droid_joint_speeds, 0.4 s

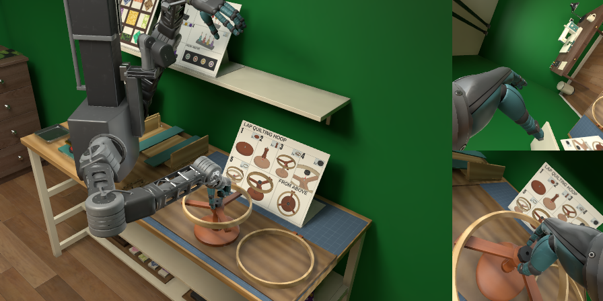R joints 114 72 -113 127 106 -51 -17, 423 -185 150, 0 -1 -100, 40 92 -1, 29, tips 15 17 124, 15 77 126, 6 43 74, -10 40 66. L joints 153 -4 -81 42 101 -80 4, 436 -115 733, 56 4 -83, -58 73 -36, 96, tips 15 12 123, 21 -106 124, 4 -106 125, -13 -107 122. Torso joints 273. Base. Camera 520 -1416 1098, -5 86 -51, 100 7 3

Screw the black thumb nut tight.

[-0.53, -0.47, 0.52, -0.68, 0.86, -0.97, -2.06, 0.70, 0.000, 0.000, 0.000, 0.000, 0.000, 0.000, 0.000, 0.000, 0.000, 0.000, 0.000, 0.000, 0.00, 0.00, 0.00, -0.01, 0.00, 0.00, 0.00, 0.00, 0.000, 0.000, 0.000, 0.000, 0.000, 0.000, 0.000, 0.000, 0.000, 0.000, 0.000, 0.000, -0.001, 0.000, 0.000, 0.000]
